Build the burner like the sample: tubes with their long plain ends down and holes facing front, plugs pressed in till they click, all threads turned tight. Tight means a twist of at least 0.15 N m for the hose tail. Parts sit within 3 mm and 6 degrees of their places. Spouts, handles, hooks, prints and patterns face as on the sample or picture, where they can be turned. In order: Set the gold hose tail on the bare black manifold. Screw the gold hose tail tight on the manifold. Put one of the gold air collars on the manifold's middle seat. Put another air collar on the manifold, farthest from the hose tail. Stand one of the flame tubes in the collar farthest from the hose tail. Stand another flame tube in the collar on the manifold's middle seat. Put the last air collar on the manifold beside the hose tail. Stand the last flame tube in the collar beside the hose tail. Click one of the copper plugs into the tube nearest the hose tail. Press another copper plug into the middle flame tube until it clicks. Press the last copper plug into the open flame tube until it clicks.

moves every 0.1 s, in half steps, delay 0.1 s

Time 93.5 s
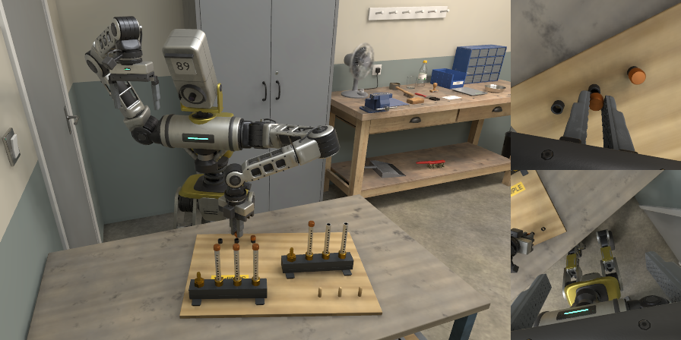C526 R410577518500600500401500514110e369550571 L482679508500600500579500439016e549602519

L564426469
L573430466
L577434463
L579440462
L582442461
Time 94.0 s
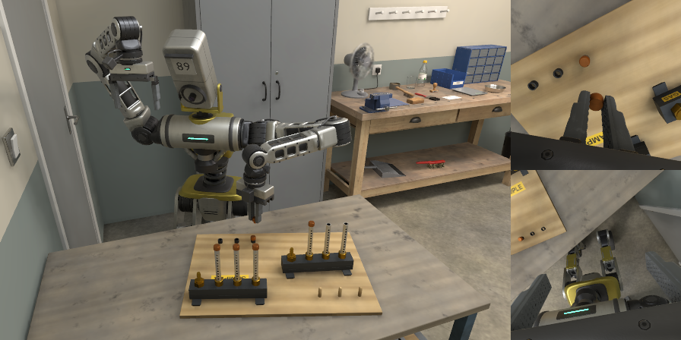C526 R411577519500600500401500514110e370550571 L498661500500600501579501439016e562601534

L584446460
L587452459
L588456457e511500521
L590462456
L592468457
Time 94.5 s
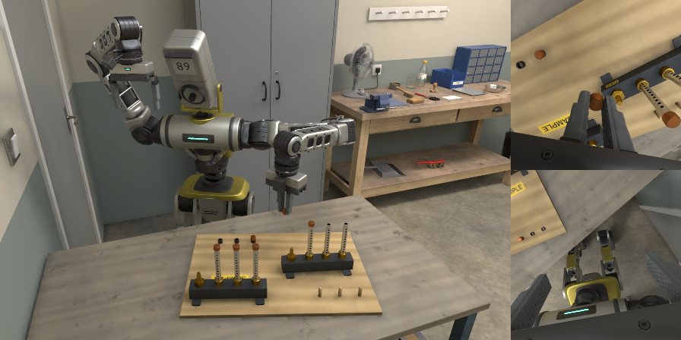C526 R411577518500600500401500514110e370550571 L521647489500600501579501439016e568603543

L592478457
L588492457
L579504462
L557512471
L533512483
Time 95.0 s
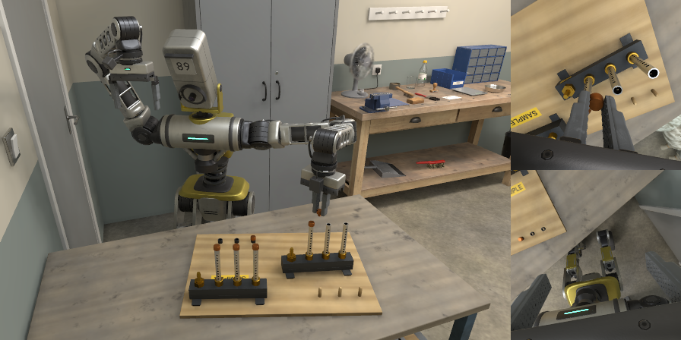C526 R411577518500600500401500514110e369550571 L544642478500600501579501439016e568604544

L514508491
hold
hold
hold
hold
L499510502
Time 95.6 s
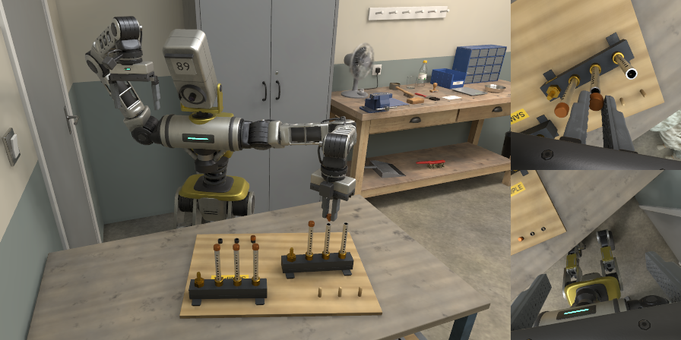C526 R410577518500600500401500514110e370550571 L549644476500600500579500439016e568605543

L499518502
L499522502
L500520500
L500520500501500498500
L502526501503500499500
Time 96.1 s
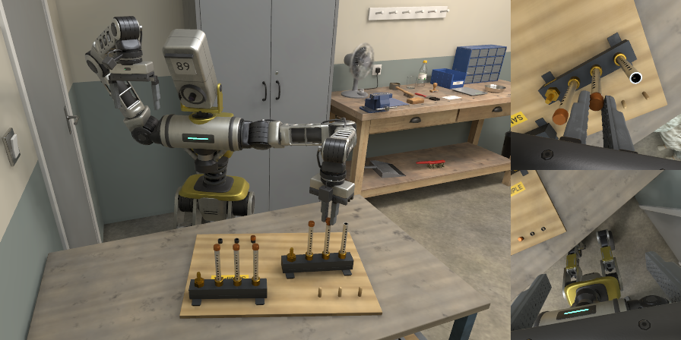C526 R410577519500600500401500514110e370550571 L548647476500600500579500439016e569606544

L504530500
L506532500
L507534503504500500500
L507536503
L507536503e501500503
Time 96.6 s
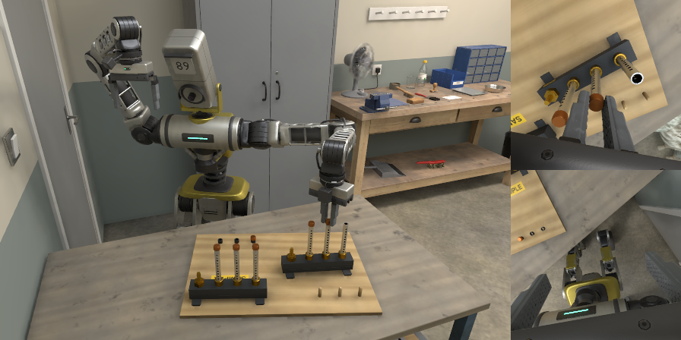C526 R410577519500600500401500514110e369550571 L548648476501600500579499439017e569606544

L506536502
L506532502
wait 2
L504516501
L500504500502498501510
L500502500500498500509
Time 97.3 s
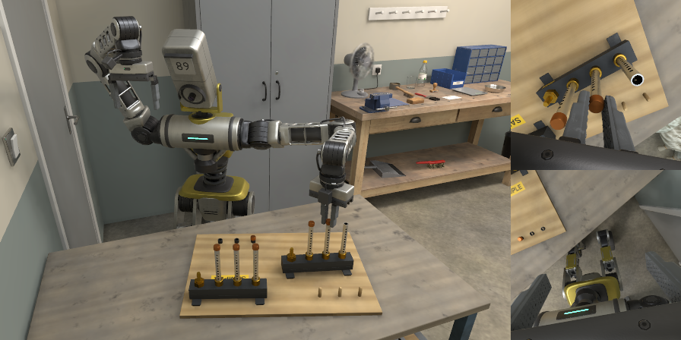C526 R410577519500600500401500514110e369550571 L549649476501600501579500439016e569606544

hold
hold
L500494500
L500480500
L500466500
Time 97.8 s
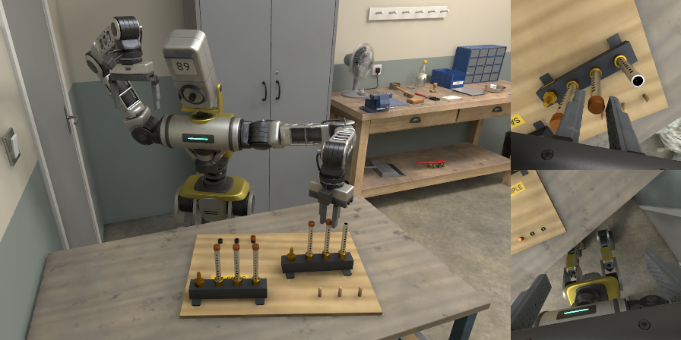C526 R410577518500600500401500514110e370550571 L549649476501600501579500439025e569606544

L500474500
hold
L500500500
L500500500500502500482
hold
